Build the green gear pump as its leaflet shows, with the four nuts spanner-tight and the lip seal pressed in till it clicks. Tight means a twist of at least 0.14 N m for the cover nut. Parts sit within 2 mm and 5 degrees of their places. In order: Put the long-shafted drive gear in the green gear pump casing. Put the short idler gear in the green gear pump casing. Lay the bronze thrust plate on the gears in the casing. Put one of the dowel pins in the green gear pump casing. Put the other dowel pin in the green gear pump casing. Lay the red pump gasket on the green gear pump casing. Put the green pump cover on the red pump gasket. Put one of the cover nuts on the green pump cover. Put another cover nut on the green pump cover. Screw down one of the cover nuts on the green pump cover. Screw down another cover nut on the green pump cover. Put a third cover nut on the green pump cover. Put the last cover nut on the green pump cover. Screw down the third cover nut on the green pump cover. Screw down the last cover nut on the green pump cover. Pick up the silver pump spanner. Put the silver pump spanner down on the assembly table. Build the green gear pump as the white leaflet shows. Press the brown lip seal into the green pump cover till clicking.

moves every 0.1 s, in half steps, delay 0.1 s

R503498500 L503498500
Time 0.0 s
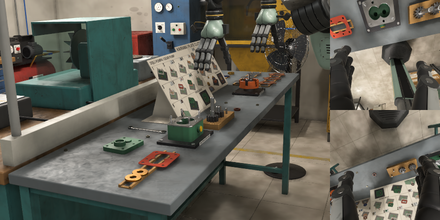C514 R601548676501600500432500427126t500425645i523574647m500574647r477574647e660470719 L543555620501600499569500573126t500576645i523426647m500426647r477426647e552446552

Ri500503499r500503499
Ri500511495r500511495
Ri500520489r500520489
Ri500519489r500519489
R503500497i500516489r500516489
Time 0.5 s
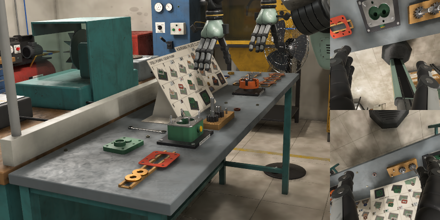C514 R601548676501600500432500427126t500425645i523584642m500574647r477584642e660470719 L543555621501600499569500573126t500576645i523426647m500426647r477426647e552446552

Ri500511491r500511491
Ri500507494r500507494
hold
hold
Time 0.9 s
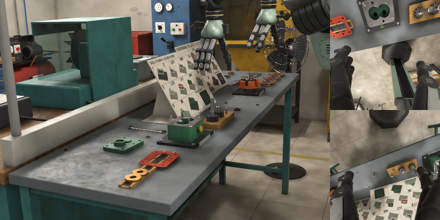C514 R601549676501600500432500427126t500424645i523602630m500574647r477602630e660470719 L543555621501600499569500573126t500576645i523426647m500426647r477426647e552446552

R503492500 L503492497
R503478500e500482500 L503478497e500482503
R502462499e498466501 L503464497e498464504
R503454497e497456500 L503454500e498456507
R503456497e497458500 L503456500e498458507
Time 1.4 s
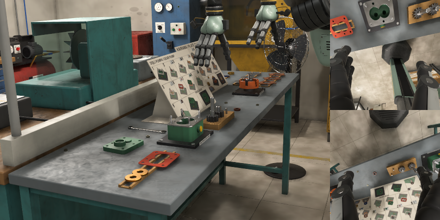C514 R601544676500600500432500427126t500424645i523602629m500574647r477602629e660466719 L543551620501600499569500573126t500576645i523426647m500426647r477426647e553442552

R503464500e498462501 L503464500e495462507
R503482500e497480503 L502480499e495478507
L502494499
hold
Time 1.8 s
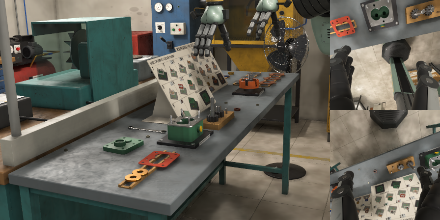C514 R601537676501600500432500427126t500424645i523602629m500574647r477602629e660458719 L543544620501600499569500573126t500576645i523426647m500426647r477426647e552434552

hold
hold
hold
hold
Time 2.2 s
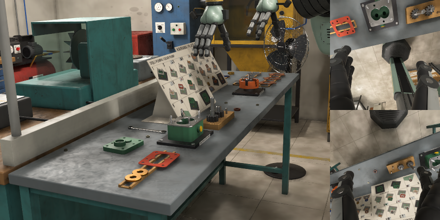C514 R601537676501600500432500427126t500424645i523602629m500574647r477602629e660458719 L543544621501600499569500573126t500576645i523426647m500426647r477426647e552434552

L497496497501498502500
L492494494501494502500
L488490489501490502500
L483488485503488503500
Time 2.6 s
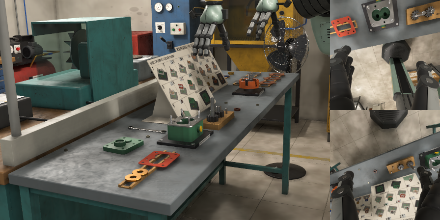C514 R601537676501600500432500427126t500424645i523602629m500574647r477602629e660458719 L542543620500600500567500574126t500576645i523426647m500426647r477426647e552434551

L476486481504484505500e509498480
L473484476504480505500e511496476
L469482471505478506500e512498470
L465482467507474505500e511502463
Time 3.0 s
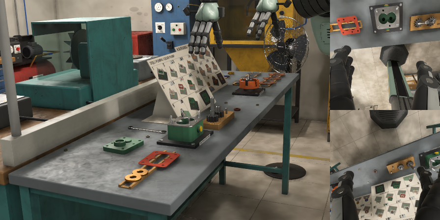C514 R601537676501600500432500427126t500424645i523602629m500574647r477602629e660458719 L536541616497600502558500582126t500576645i523426647m500426647r477426647e554434546

L464482462507470505500e513504459
L463480458507468505500e513506456
L463480455508466504500e515508452
L464482449510464502500e515512449
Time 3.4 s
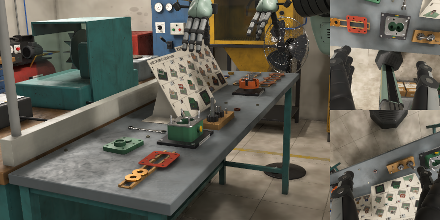C514 R601537676501600500432500427126t500424645i523602629m500574647r477602629e660458719 L528537608493600506539497592126t500576645i523426647m500426647r477426647e557435535

L466484445510462502500e514516445
L467488444511460501500e516522443
L472494443513460500500e516526443
L475498443513458497500e514532442
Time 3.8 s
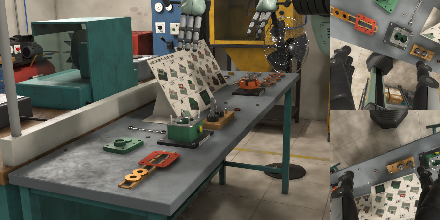C514 R601537676501600500432500427126t500424645i523602629m500574647r477602629e660458719 L519533597489599512511489599126t500576645i523426647m500426647r477426647e561439522

L479502445515458496500e513538443
L483510447515458493500
L488516450515458490500
L493522457514460489500e504552451
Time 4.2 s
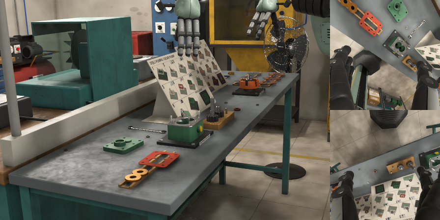C514 R601537676501600500432500427126t500424645i523602629m500574647r477602629e660458719 L513534584488597519479478595126t500576645i523426647m500426647r477426647e565448508

L498528463514460489500e501560453
L503534472514462486500e497564458
L508538481515466483500e493566467
L510542490513468481500e489570470
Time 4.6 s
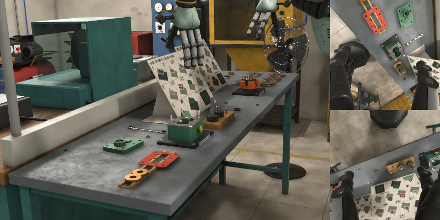C514 R601537676501600500432500427126t500424645i523602629m500574647r477602629e660458719 L512541576490596527449472581126t500576645i523426647m500426647r477426647e566461497

R503498500 L513544500512470480500e483574475
L518544509512472480500e480572485
L520544518509476480500e477568491
L523544525506480479500e470564501
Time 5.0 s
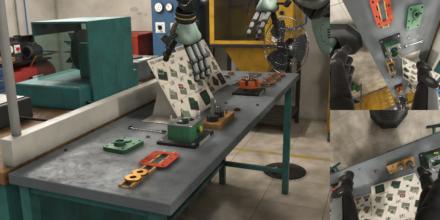C514 R601537676501600500432500427126t500424645i523602629m500574647r477602629e660458719 L514551576497593535428473564126t500576645i523426647m500426647r477426647e563476492

L522542531505482481500e466562509
L523538535504484479500e465558513
L524534539502486480500e461558522
L526530541499490483500e459550526
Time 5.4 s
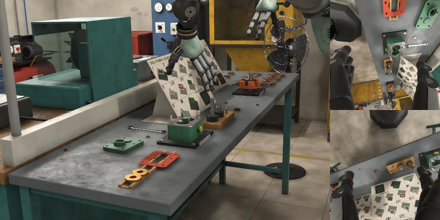C514 R601537676501600500432500427126t500424645i523602629m500574647r477602629e660458719 L519561582506591540416484551126t500576645i523426647m500426647r477426647e557489493

L526526541496492485500e458534531
L524524539493492488500e457526535
L522518536492492491500e461522537
L521514535491494492500
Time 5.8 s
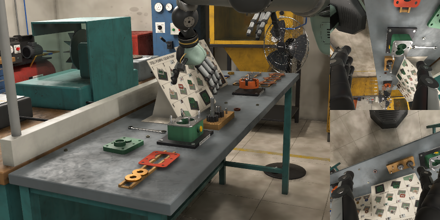C514 R601537676501600500432500427126t500424645i523602629m500574647r477602629e660458719 L524567591514591538411495545126t500576645i523426647m500426647r477426647e549498499

L518512529489496493500
L515510524488496494500e465506539
Re497498500 L509508521486494499500e466494541
Re499500498 L505504516486494501500e469486541
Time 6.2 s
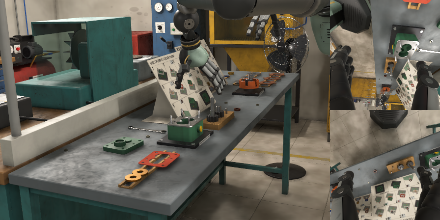C514 R601537676501600500432500427126t500424645i523602629m500574647r477602629e660458719 L527571597518593532409504541126t500576645i523426647m500426647r477426647e541500507

L503500513484494503500e472480541
L499496508485494504500e476480537
L498496504485494504500
L496496501485494507500e481476534
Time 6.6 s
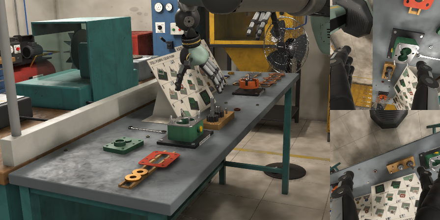C514 R601537676501600500432500427126t500424645i523602629m500574647r477602629e660458719 L527572600516596522407507536126t500576645i523426647m500426647r477426647e535497515

L492494496485494507500
L491490495486494509500e487468529
L489490493488494507500e490468526
L489488493489492509500e492474522
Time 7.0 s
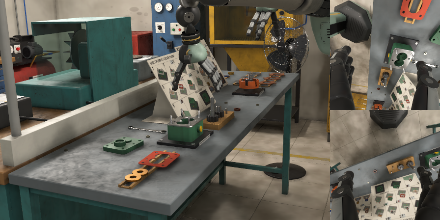C514 R601537676501600500432500427126t500424645i523602629m500574647r477602629e660458719 L525571600511599512405506531126t500576645i523426647m500426647r477426647e532492521

L491490492489492509500e494474521
L490490490491494508500e495474519
L491490492492496506500e495480517
L492490494494496505500e497482515
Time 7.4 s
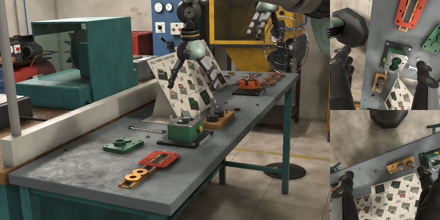C514 R601537676501600500432500427126t500424645i523602629m500574647r477602629e660458719 L522569598505600506404503527126t500576645i523426647m500426647r477426647e531486524

L494492492494496505500e497484513
L495492494495496504500
L497494497497498503500
hold
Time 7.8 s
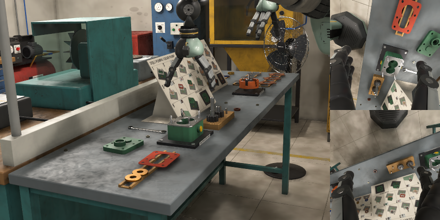C514 R601537676501600500432500427126t500424645i523602629m500574647r477602629e660458719 L520568596501600501403501524126t500576645i523426647m500426647r477426647e531483526

hold
hold
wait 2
L507496499
hold
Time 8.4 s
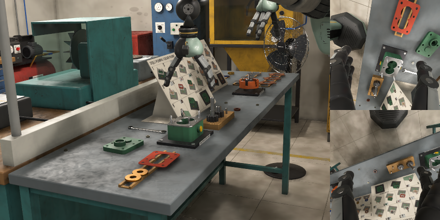C514 R601537676501600500432500427126t500424645i523602629m500574647r477602629e660458719 L519567596501600500403501523126t500576645i523426647m500426647r477426647e531483526

hold
hold
B502503502
B507510510
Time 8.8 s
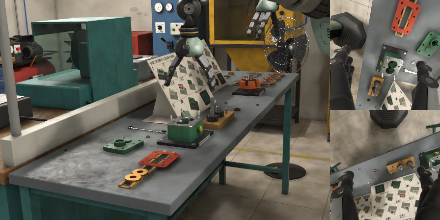C514 R601537676501600500432500427126t500424645i523602629m500574647r477602629e660458719 L520567596501600500403501523126t500576645i523426647m500426647r477426647e531483526

B515521520
L495502497500500500500 B523532530
B528541537
B532547543
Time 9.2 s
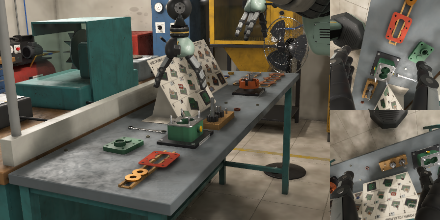C514 R584537669500600499437500422126t500424645i523602629m500574647r477602629e643458717 L509566584500600500401500516126t500576645i523426647m500426647r477426647e525483517

B534550546
B535551547
B531547543
B528543540
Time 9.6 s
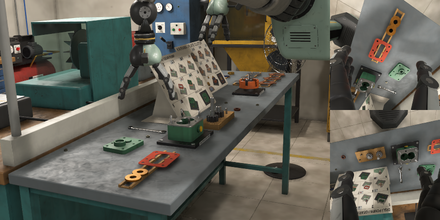C514 R547537650501600500449500414126t500424645i523602629m500574647r477602629e602458707 L484568556501600500400501502126t500576645i523426647m500426647r477426647e511483493

B523534533
B517524523
B510513513
hold
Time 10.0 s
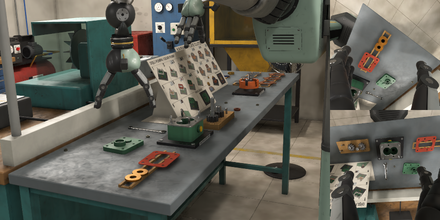C514 R526537635501600500457501410126t500424645i523602629m500574647r477602629e573458696 L472568536501600501400501494126t500576645i523426647m500426647r477426647e504483473

hold
hold
hold
hold
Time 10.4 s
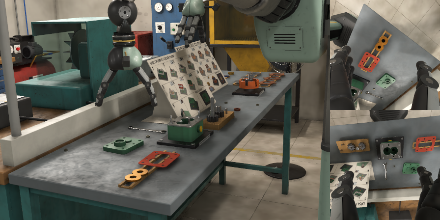C514 R527537637500600500457500410126t500424645i523602629m500574647r477602629e571458696 L474566537500600500400500493126t500576645i523426647m500426647r477426647e504483472

hold
hold
hold
hold
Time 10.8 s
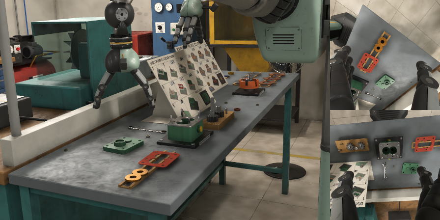C514 R526537635501600500457501410126t500424645i523602629m500574647r477602629e570458695 L472567535501600500400501493126t500576645i523426647m500426647r477426647e504483472

R519530523t500503500m500497500e519496510
R528562541t500507500m500494500e538490521
R535574552t500509500m500491500e543492524
R535572552t500510500m500490500e534512532
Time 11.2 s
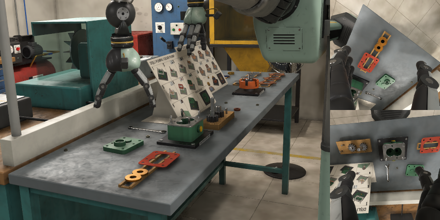C514 R529544640501600500457501410125t500428645i523602629m500570647r477602629e574457697 L473567536500600500400500493126t500576645i523426647m500426647r477426647e504483472

R536572551t500509500m500490500e526534538
R536574551t500508499m500490499
R533570550t500506499m500489499
R535570549t500506500m500489500
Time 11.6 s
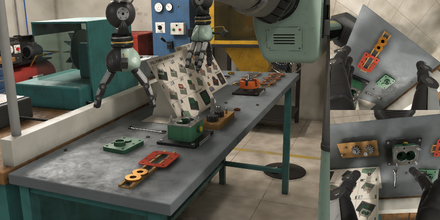C514 R537562653501600500457500410098t500440645i523602629m500555647r477602629e581463705 L473567536500600500400500493126t500576645i523426647m500426647r477426647e504483472

R536572551t500507500m500489500
R536572551501500502500t500508500m500489500
R535572552t500509500m500489500 L503498500
R534568547t500509500m500489500
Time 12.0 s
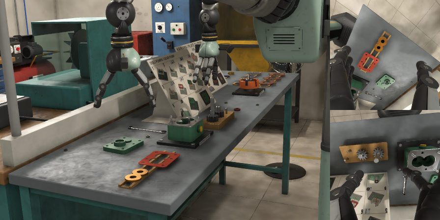C514 R544578664500600500457500410077t500447645i523602629m500542646r477602629e588474713 L473567536500600500400500493126t500576645i523426647m500426647r477426647e504483472

R521540529t500509500m500488500
R509512511t500509500m500488500
Rt500509500m500488500
Rt500509500m500495500
